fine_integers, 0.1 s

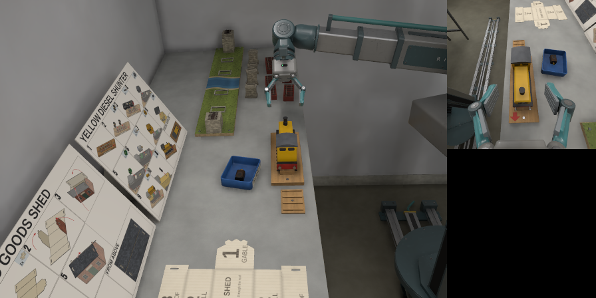R 152 632 149, -75 24 -61, 30 95 0, 80. Base. Camera -877 982 767, 81 -12 -58, -21 -97 -9
15202,63200,14929,-3400,-22094,-1657,8031,0,0,0

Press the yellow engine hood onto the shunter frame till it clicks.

16472,62790,16626,-3392,-22092,-1618,8034,-6,1,0
